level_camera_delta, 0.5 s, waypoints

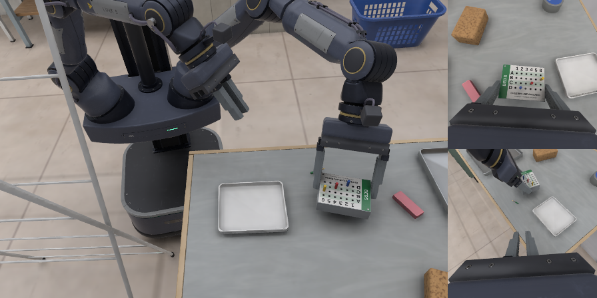R -6 445 503, 51 80 -32, -53 0 -85, 13. L 181 524 364, -16 82 -55, -96 0 27, 89. Camera 1417, -6 74 67, 100 8 0

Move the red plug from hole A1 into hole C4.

R500500500 L512521493500488500491
